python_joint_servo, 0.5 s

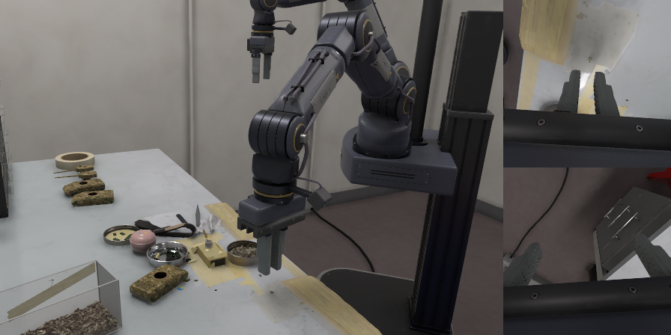R joints -46 42 -7 73 -10 79 43, 439 77 279, 0 0 -100, 0 100 0, 110. L joints 67 46 -15 52 7 63 -108, 220 766 49, 0 0 -100, 51 86 0, 16. Torso joints 469. Camera 72 1397 426, 27 -91 -31, -96 -29 3
right.servo_j([-0.809, 0.726, -0.129, 1.274, -0.182, 1.379, 0.758])
right.gripper.move(0.110)
left.servo_j([1.165, 0.803, -0.259, 0.908, 0.115, 1.105, -1.879])
left.gripper.move(0.016)
torso.move(0.469)

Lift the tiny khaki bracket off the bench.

left.servo_j([1.177, 0.873, -0.249, 0.882, 0.121, 1.060, -1.878])
